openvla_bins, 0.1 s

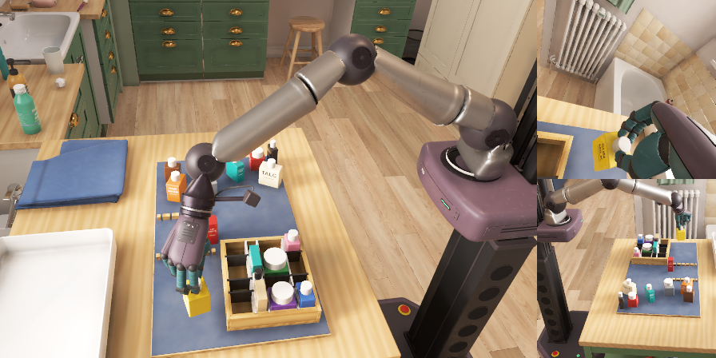R -145 201 890, -6 78 62, -25 59 -77, 16, tips 15 32 123, 24 63 125, 6 62 125, -10 42 57, -22 41 52. Base. Camera 872, 6 -78 -63

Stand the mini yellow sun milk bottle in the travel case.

143 123 127 127 135 134 2 128 128 128 128 128 128 128 128 128 128 128 128 128 129 127 128 128 128
